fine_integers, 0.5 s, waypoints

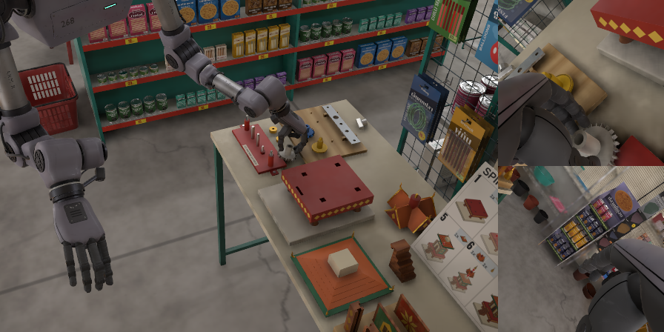R 516 -362 267, 18 -28 -94, 96 -16 23, 96, tips 15 -12 123, 26 105 124, 5 106 125, -16 106 122, -40 102 103. L 420 410 37, -8 -17 -98, -65 -74 18, 34, tips 15 -22 124, 23 -71 126, 5 -71 125, -11 -40 67, -27 -37 60. Base. Camera 1129 -597 1065, -49 56 -67, 75 67 1
51642,-36213,26749,21627,17876,-546,9600,1503,-1206,12306,2592,10543,12444,500,10634,12532,-1610,10619,12174,-3972,10202,10318,42039,40982,3738,27695,-10328,-287,3388,1520,-2232,12448,2267,-7141,12555,500,-7098,12527,-1129,-4007,6653,-2701,-3750,6001,0,0,0

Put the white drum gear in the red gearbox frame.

51645,-36254,26718,21624,17874,-547,9600,1499,-1201,12307,2591,10539,12445,500,10631,12533,-1610,10615,12175,-3972,10200,10320,42006,40974,3704,27698,-10324,-296,2073,1525,-2918,12448,2145,-6318,12560,500,-6398,12531,-1129,-3990,6689,-2707,-3773,6031,5,-6,0
